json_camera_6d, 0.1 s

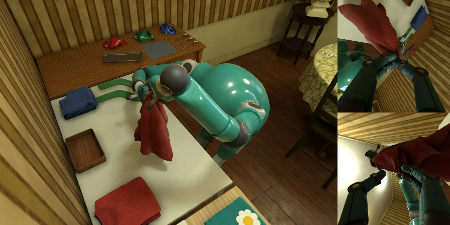R -86 -49 945, 31 36 -88, 16 89 42, 34, tips 0 -26 145, 12 25 146, -12 25 147. L -44 -67 769, -24 7 97, -76 -63 -15, 0, tips 0 6 145, 12 -1 146, -12 -5 147. Base. Camera 958, -1 -71 -71
{"right": {"position": [-0.086, -0.049, 0.945], "rotation": [-0.939, 0.268, -0.216, 0.157, 0.892, 0.425], "gripper": 0.034, "thumb": [0.000, -0.026, 0.145], "index": [0.012, 0.025, 0.146], "middle": [-0.012, 0.025, 0.147]}, "left": {"position": [-0.044, -0.067, 0.769], "rotation": [-0.599, 0.774, -0.205, -0.762, -0.630, -0.150], "gripper": 0.000, "thumb": [0.000, 0.006, 0.145], "index": [0.012, -0.001, 0.146], "middle": [-0.012, -0.005, 0.147]}, "base": [0.000, 0.000, 0.000]}

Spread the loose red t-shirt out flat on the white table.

{"right": {"position": [-0.085, -0.049, 0.945], "rotation": [-0.938, 0.253, -0.237, 0.138, 0.900, 0.414], "gripper": 0.034, "thumb": [0.000, -0.026, 0.145], "index": [0.012, 0.025, 0.147], "middle": [-0.012, 0.025, 0.146]}, "left": {"position": [-0.043, -0.067, 0.769], "rotation": [-0.608, 0.768, -0.200, -0.757, -0.637, -0.144], "gripper": 0.000, "thumb": [0.000, -0.022, 0.126], "index": [0.012, 0.019, 0.133], "middle": [-0.012, 0.021, 0.132]}, "base": [0.000, 0.000, 0.000]}
